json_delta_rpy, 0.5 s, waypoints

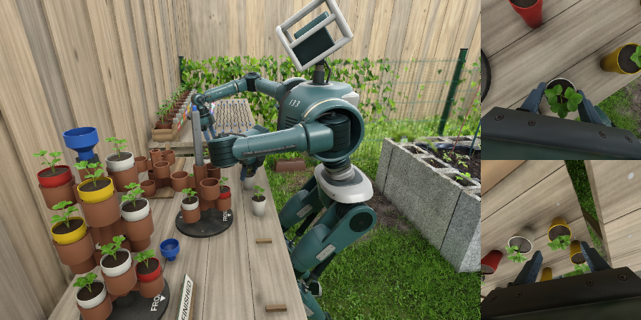R 432 -386 128, -25 6 -97, -26 -97 0, 74. L 267 -87 67, 21 -23 -95, -71 -70 1, 58. Base. Camera 341 955 611, -4 -91 -41, -100 5 -2

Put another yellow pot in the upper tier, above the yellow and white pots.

{"right": {"position": {"x": 0.0, "y": -0.5, "z": -0.3}, "rotation": {"roll": -0.1, "pitch": -0.1, "yaw": 0.0}}, "left": {"position": {"x": 3.1, "y": 8.5, "z": 23.0}, "grip": 0.47}, "base": {"forward": 0.5, "left": 0.0, "turn_left": 0.0}}
